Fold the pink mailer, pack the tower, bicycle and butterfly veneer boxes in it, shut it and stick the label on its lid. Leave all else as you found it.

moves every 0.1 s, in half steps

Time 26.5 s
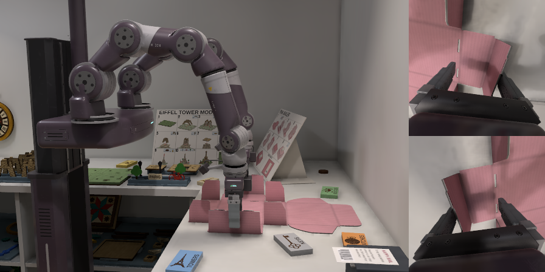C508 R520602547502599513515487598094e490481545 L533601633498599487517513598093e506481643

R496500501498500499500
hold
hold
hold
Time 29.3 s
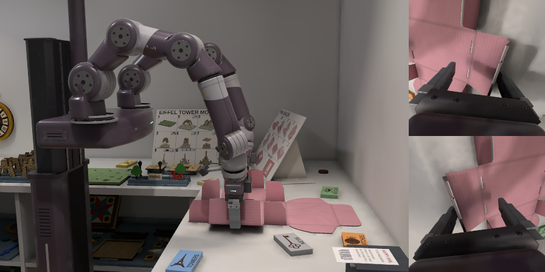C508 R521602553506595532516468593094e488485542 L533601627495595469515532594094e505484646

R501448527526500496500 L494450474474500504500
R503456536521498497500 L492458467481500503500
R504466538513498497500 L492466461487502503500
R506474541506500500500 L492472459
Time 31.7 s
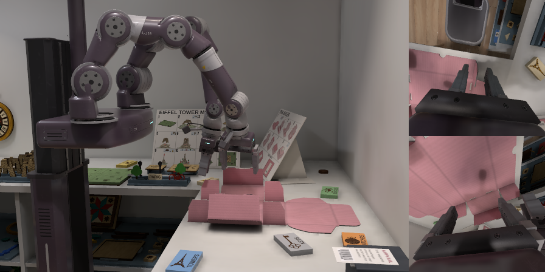C508 R529579597508593537406495533094e480471567 L498587625478598504516500599038e492464629

R507564551505454483500 L500500500
R505582530504474491500
R501584511503492497500
R498560499
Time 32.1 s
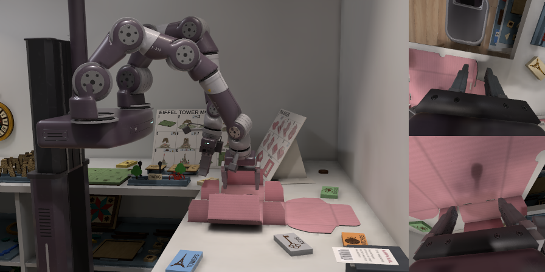C508 R529597603506592540401499516094e484486570 L498587625478598504516500599038e492464629

R497528497
R499508498
R500502500501500498500
hold
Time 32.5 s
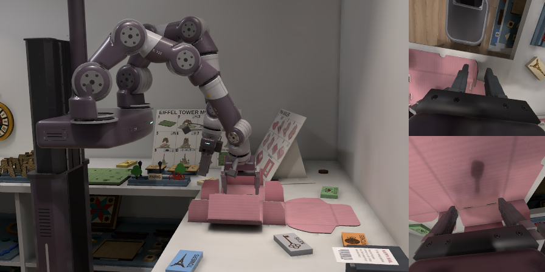C508 R529599603507591540401500516094e485490570 L498587625478598504516500599038e492464629

hold
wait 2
R497498497
hold
hold
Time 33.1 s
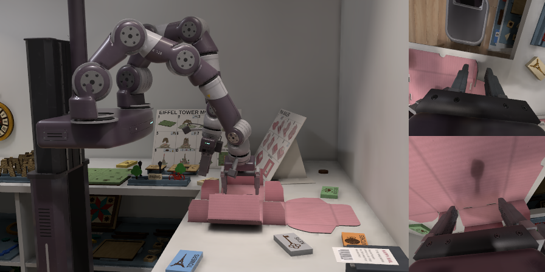C508 R529599602507591540401500516094e485490570 L498587625478598504516500599038e492464629

hold
R496530499 L496538499499500502500
R494560498 L492572498
R496554499 L494558498
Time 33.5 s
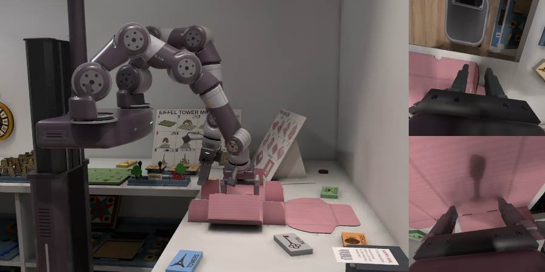C508 R529606602506591540401500516094e486496570 L497595625477597504516500599038e496471628

R499528498 L498522499
R496514499
R496512499 L496500501
R496512501 L498500499
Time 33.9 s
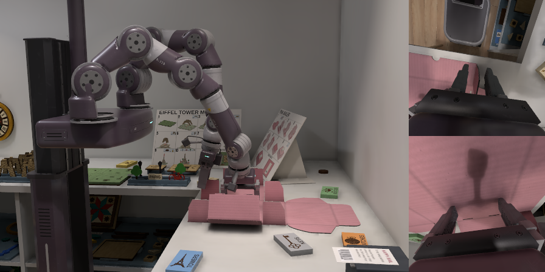C508 R529609602507591540401500516094e486499570 L497598625478597504516500599038e497474627

hold
hold
L500498500500500500495
hold
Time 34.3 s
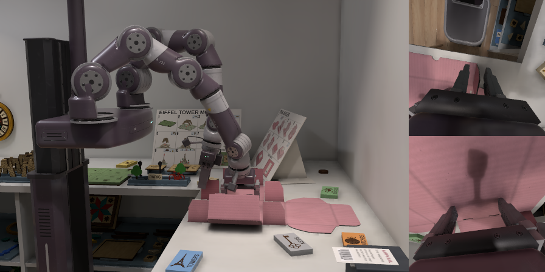C508 R529609602507591540401500516094e486499570 L497598625477597504516500599033e497474627

L498498499500500500495
hold
L500498500500500500495
hold
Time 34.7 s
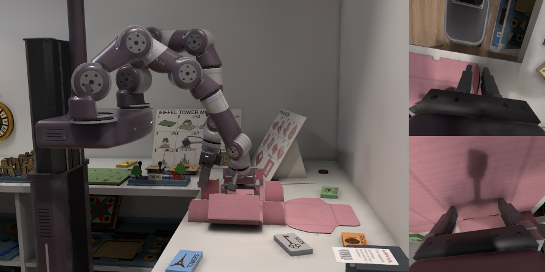C508 R529609602507591540401500516094e486499570 L497598625477597504516500599024e497474627

L500500500500500500495
hold
L498498501500500500495
hold
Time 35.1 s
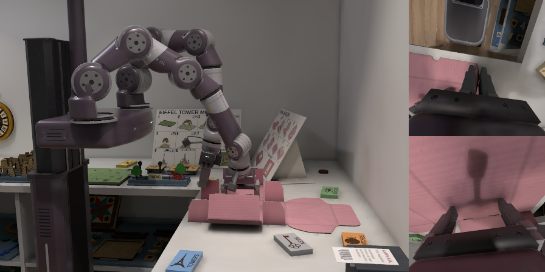C508 R529609602507591540401500516094e486499570 L497598625477597504516500599014e497474627

L500498500500500500495
hold
L498500499500500500497
L498500499
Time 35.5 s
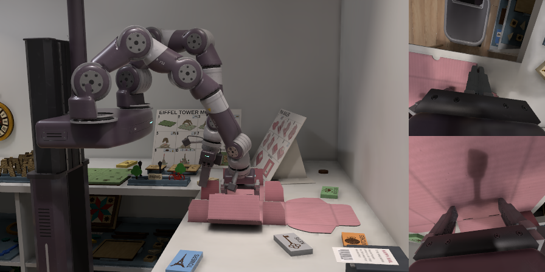C508 R529609602507591540401500516094e486500570 L497598625478597504516500599003e497474627

L498502499500500500497
hold
L502500499
L519490497500500500505
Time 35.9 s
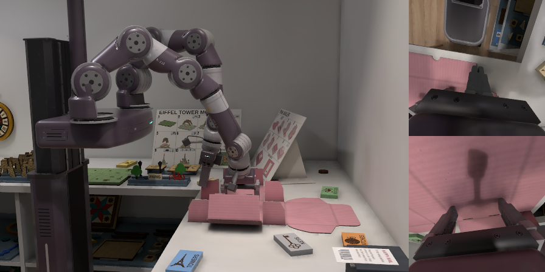C508 R529609602507591540401500516094e487500570 L497598625477597504517500599002e497474627

R496512501 L543478493
L563476488
R494512500500500500500 L568484487
L572496486
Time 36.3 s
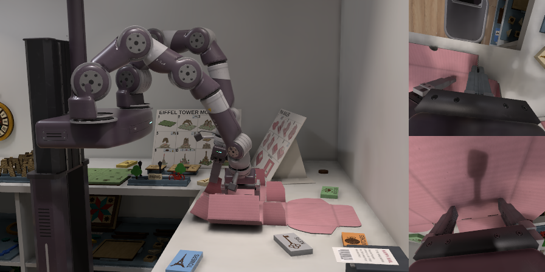C508 R529609602507591540401500517093e487500570 L508594624475597505518499598003e499473628

L572508484
L570520485
L566530486
L557538488
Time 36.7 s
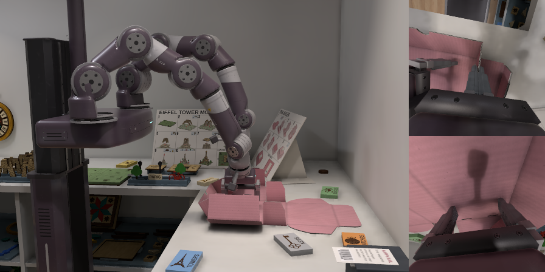C508 R529609602507591540401500517093e487500570 L521597621475597505518500598003e504479628

L546542489
L527532493
L507520496499498496521
L499514498499498496500
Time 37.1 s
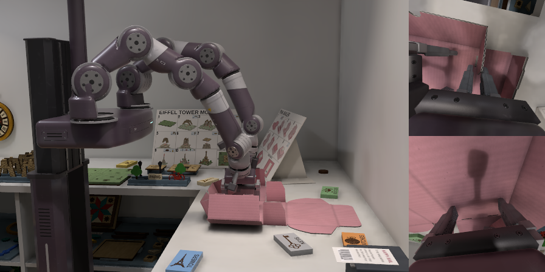C508 R529609602507591540401500517093e487499570 L526601620475597505517500599024e506485628

hold
hold
L504492499499500496514
L526468494497500489500
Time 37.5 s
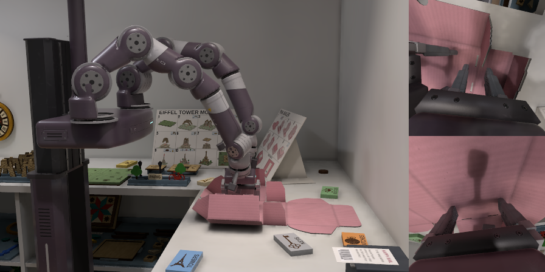C508 R529609602507591540401500517093e486499570 L527601620479598504517500599038e506485628

L550444490497500481500
L571444488497500481500
L585462485498500483500
L591478484497500487500
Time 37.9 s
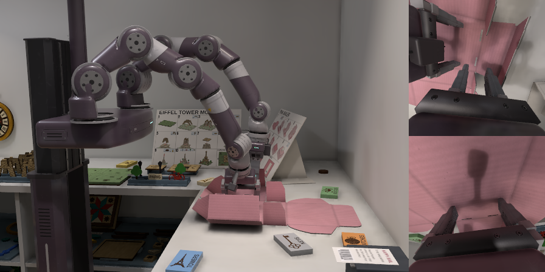C508 R529609602507591540401500517093e486499570 L541591617491600502517500599038e505479629

L590486486499500489500
L586490487499500489500
L576492487498500491500
L550494490498500493500
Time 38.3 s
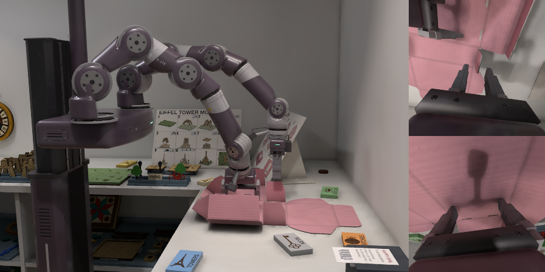C508 R529609602507591540401500517093e486499570 L562588614498600500517500599038e510487628

L524498496499500496500
L508500500
hold
hold
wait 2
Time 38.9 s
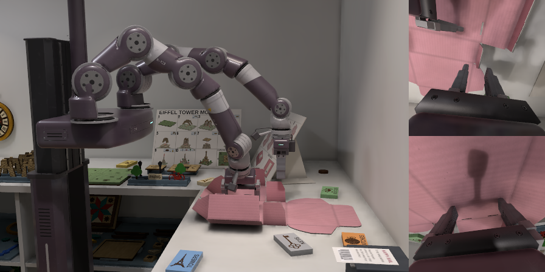C508 R529609602507591540401500517093e486499570 L564589614499600500517500599038e511489629

L503534497
L508564494501502498500
L505554495
L501524498500502500495
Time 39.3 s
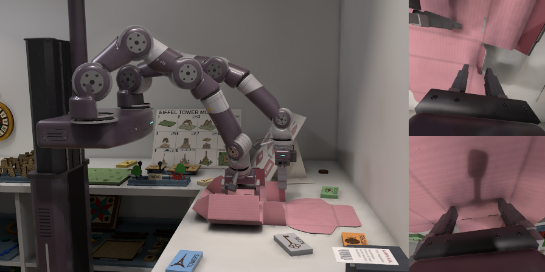C508 R529609602507591540401500517093e486499570 L565598613500600500518500598038e512498628

hold
L498500499499500498495
hold
L500498500500500500495
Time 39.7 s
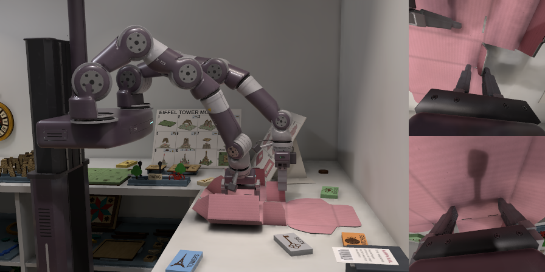C508 R529609602507591540401500517093e486499570 L565599613501600500518500598028e512498628

hold
L498500499500500500495
hold
L498498499500500500495
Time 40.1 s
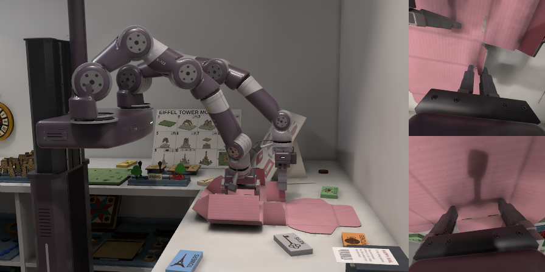C508 R529609602507591540401500517093e486499570 L565599613500600500518500598018e512499628

hold
L499498502500500500496
hold
L498500499500500500497
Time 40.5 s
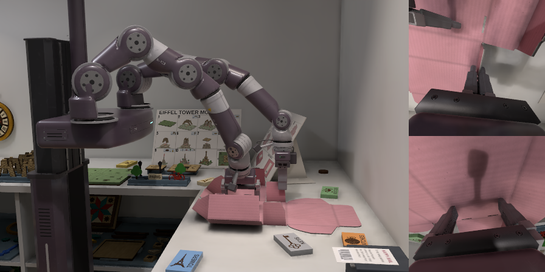C508 R529609602507591540401500517093e486499570 L565599613500600500518500598008e512499628

hold
L494498498500500500497
L477488502
L453476506
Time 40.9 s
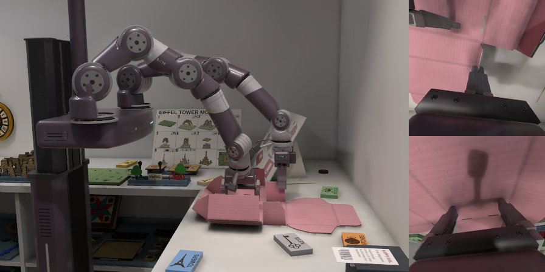C508 R529609602507591540401500517093e486499570 L564598614501600500518499598002e511496628

L436476508499500504505
L429482510
L429496510
L429508510
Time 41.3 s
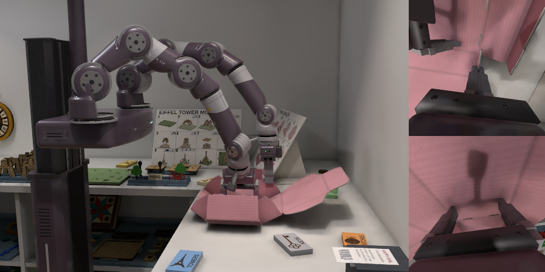C508 R529609602506591540401500516093e486499570 L553594615503600500517500599003e507484628

L429520512
L431532511
L435542510
R499504502 L444546510
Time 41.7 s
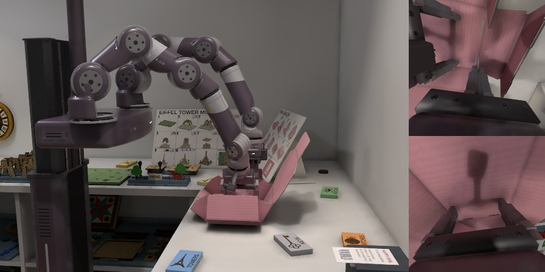C508 R529609602506591540401500516093e487500570 L540597617502600500517500599003e504481628

R501462502 L465536507
R502414499500502500495
R495392480496502499500 L489522501
R480404458492502498495
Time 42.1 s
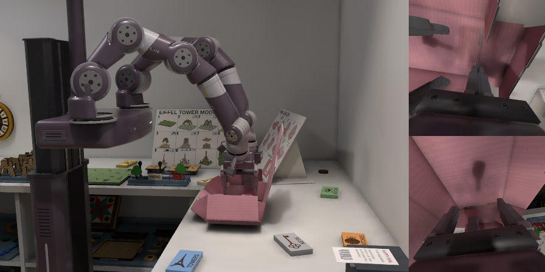C508 R528595600508592539402501518089e483486569 L536599618502600499518500598003e503481628

R460436430486502496500 L496520501
R446470407482502497495 L498518499501500504500
R440488397480500499500 L500518500
R439494395480500499495
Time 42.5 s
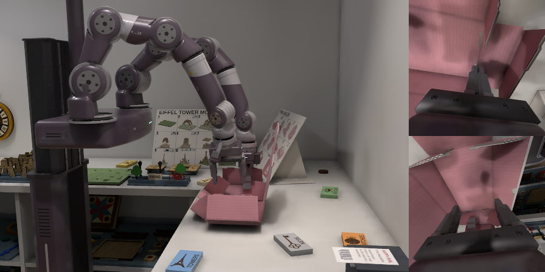C508 R517585582511595528402506518078e474472562 L536599618501600500517500598003e504481628

R437494393478500496500
R441498402480500497495
R462518438486500498500e491496479
R487536478494500500495e516518494
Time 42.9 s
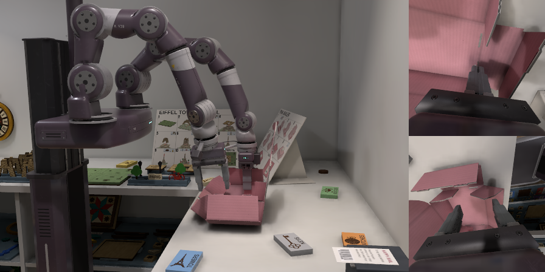C508 R506586563514598516402511518068e467467555 L536600618501600500517500598003e504481628

R505534495e521524499
R517520498498500501495e518520501 Le504514499
R530510495
R545510493499502502496
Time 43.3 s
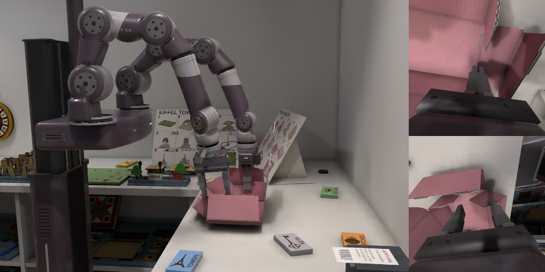C508 R509590562513598515402510517058e472470554 L536600618502600500518500598003e504482628

R552518491500502506500
R552524491502500509500
R548530492501500511500
R541534492501500511500
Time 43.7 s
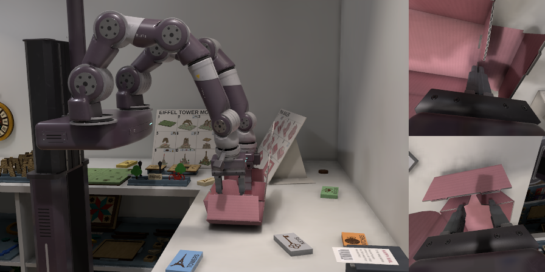C508 R518592560507598517402504518054e482476553 L536600618501600500518500598002e504482628

R524524496
R511514499 L500512500501500502521
hold
hold
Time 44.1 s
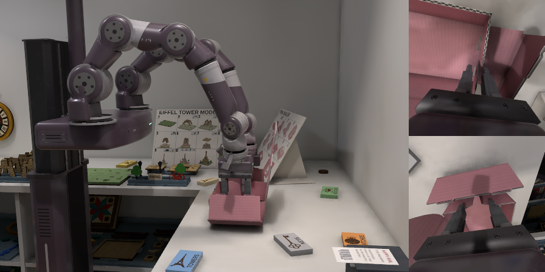C508 R522594560504598518402500518053e484478552 L535601618501600500518500598023e504483628

hold
L500492500
L498462499
L498428499
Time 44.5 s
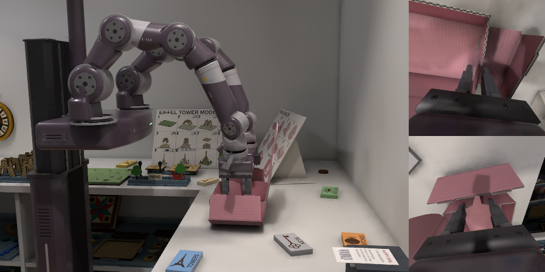C508 R523594560504598517402501518053e484478552 L535598618500600500518500598023e503480628

L498412501500500500503
L498414506498500499536
L507430527489500495500
L517452546479498492538
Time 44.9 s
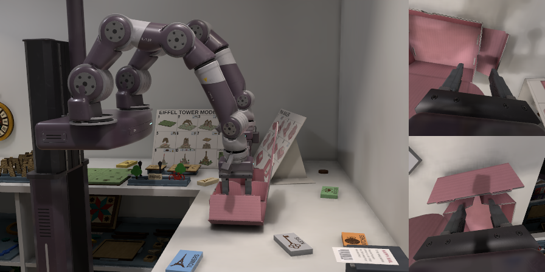C508 R523594560505598517402501518053e484478552 L536580621503600496518503598059e497465633

L520488542475498491500
L518516527477500492500
L511520513485500494500
L507512506492500498500
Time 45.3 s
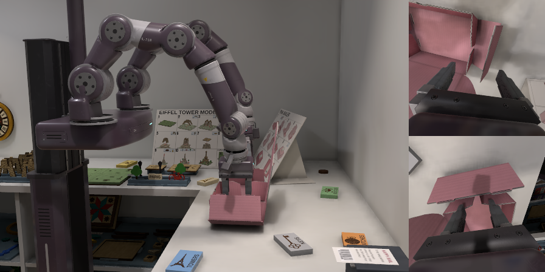C508 R523594560504598517402501518053e484478552 L539581627509598480517518597094e497466642

L502504501498500499500
hold
hold
hold
hold
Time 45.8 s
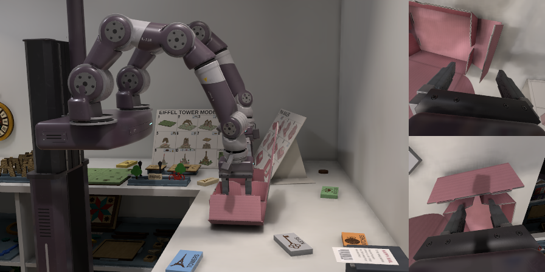C508 R523594560505598517402501518053e484478552 L539581628509597479517519597094e497466643

hold
L504502499
L505504497
hold
hold
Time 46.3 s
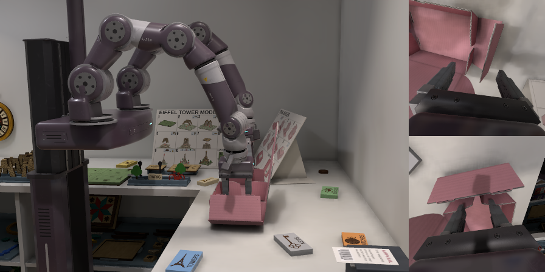C508 R523594560505598517402501518053e484478552 L539582627509597479517519597094e498467643

hold
L499544498
L497588495500498500500
L498604499
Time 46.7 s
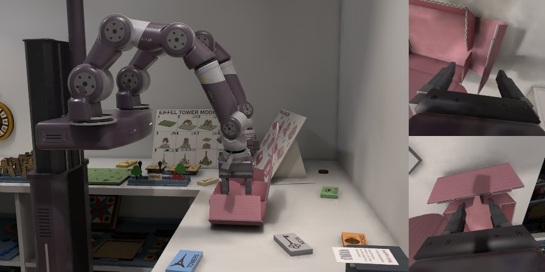C508 R523594560505598517402501518053e484478552 L539594627509597479517519597094e501474642

L499596504
L499562502498500499500
L500526494496500501500
L497504481494500500500
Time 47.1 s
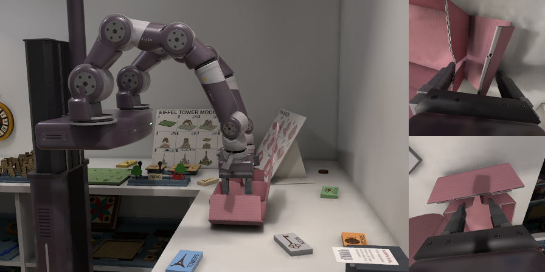C508 R523594560505598517402502518053e484478552 L538605626508597477517521596094e503487642

L495490472489500501500
L497464472474500504500
L498440477461500506500
L499444479463500507500
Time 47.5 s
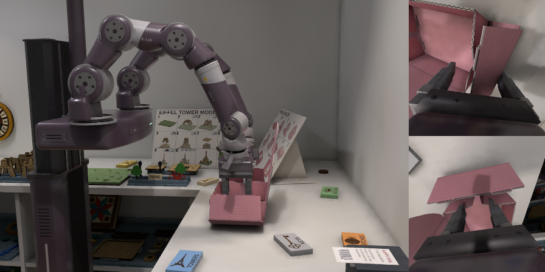C508 R523594560505598517402501518053e484478552 L537598621506592461516538591094e500484646

L500460477470500505500
L498470477476500504500
L498474477479500503500
L498476475481500503500
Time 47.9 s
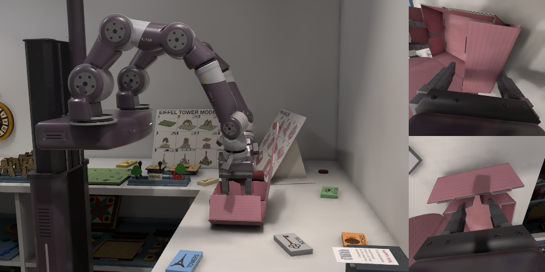C508 R523594560505598517402501518053e484478552 L537589616503582443514556581094e499483649

L496478474481500503500
L497480472481500503500
L496486474482500504500
L499500489
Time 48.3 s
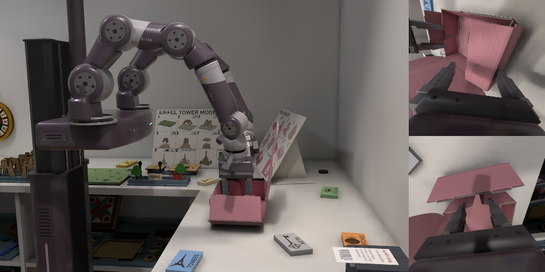C508 R523594559505598517402501518053e484478552 L536586611501574433513566574094e499484649

L501516504498500501477
L502524509509500498500
L503524505519500497477
L501522498532500496500
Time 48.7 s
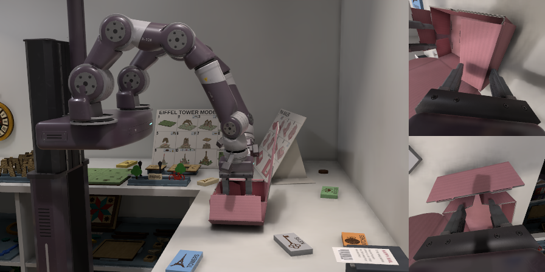C508 R523594560505598517402502518053e484478552 L536590613502579438514561578060e500485649

L499524496541500494494
L499524496548500492500
L499522498551500493496
L500518500550498492500
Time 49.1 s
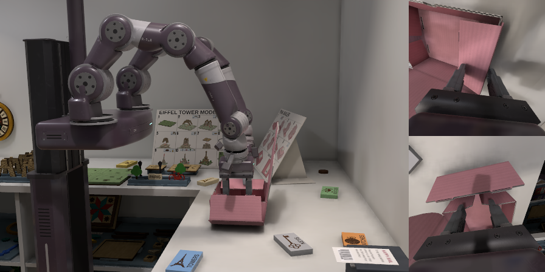C508 R523594560505598517402502518053e484478552 L536595613507596473516526595050e499480637

L502518501543498493500
R498516499499500504500 L503518503537500493494
L501522502528502495500
L503524503519500492491e514514469
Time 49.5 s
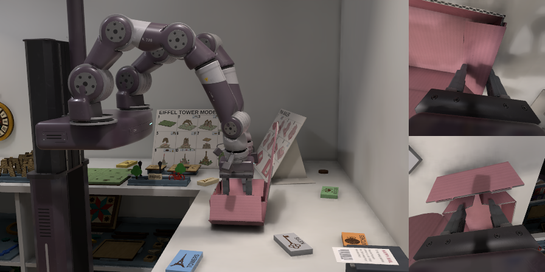C508 R523594560504598517402501518053e484478552 L536599614512599497517501599038e504478625

L504524507503500490500
L505522505490500489490
L506518508491500487489
L503516505495500488500
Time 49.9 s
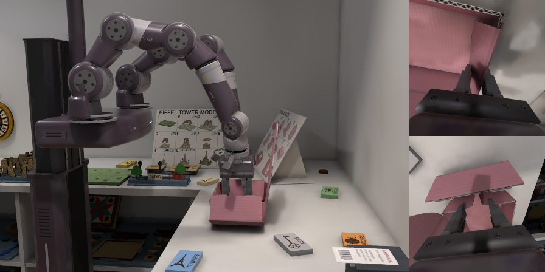C508 R523594560504598517402501518053e485478552 L537602615521597492517505598027e506479626

L501514504497500487500
L500514506497500487500
L498510506
Le451520514
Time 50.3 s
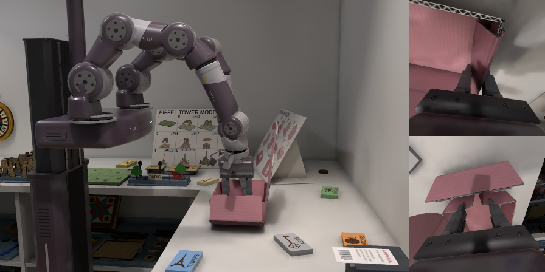C508 R523594560504598517402501518053e485478552 L537603615528596489517506598026e504481627

L498506506502500501500
Le450522516
L499504504500500492494
L501504504498498477500
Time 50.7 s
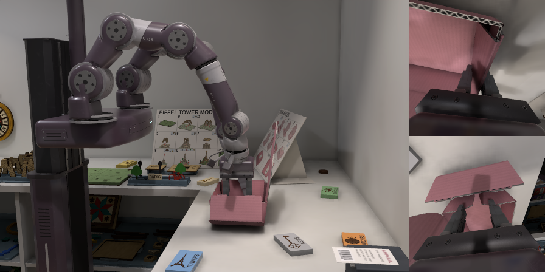C508 R523594560504598517402501518053e485478552 L537604615530595489517506598024e497484629

L501502504501498465500
L500504506511500459500
L499502510521500458510
L500500515529502460500
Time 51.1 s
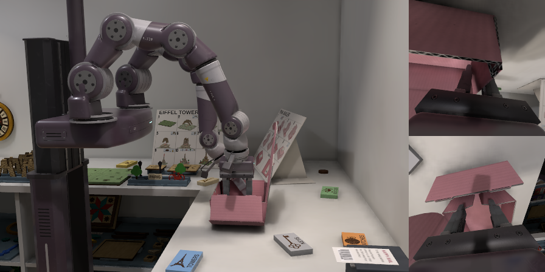C508 R523594560504598517402501518053e485478552 L537603616560580496517493598033e493488624

L502502515528502470500
L502508509
L500516506
L500520506
